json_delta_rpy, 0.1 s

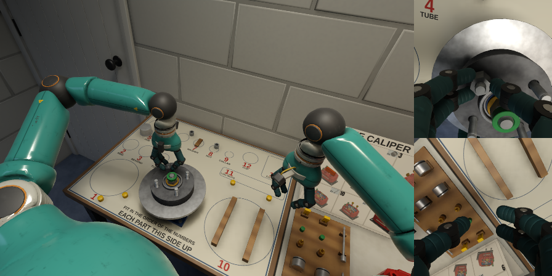R 423 -267 210, -1 0 -100, 55 84 -1, 28, tips 0 -23 145, 12 22 146, -12 22 146. L 430 102 133, 0 0 -100, 12 -99 0, 14, tips 0 15 145, 12 -16 146, -12 -16 146. Base. Camera 24 -195 710, 68 28 -67, 42 -91 5

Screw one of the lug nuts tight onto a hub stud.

{"left": {"position": {"x": -0.6, "y": -0.1, "z": 0.5}, "rotation": {"roll": 0.0, "pitch": 0.0, "yaw": -6.5}, "grip": 0.00, "thumb": {"thumb_x": 0.0, "thumb_y": 3.1, "thumb_z": 1.1}, "index": {"index_x": 0.0, "index_y": -2.2, "index_z": 0.4}, "middle": {"middle_x": 0.0, "middle_y": -1.5, "middle_z": 0.0}}}
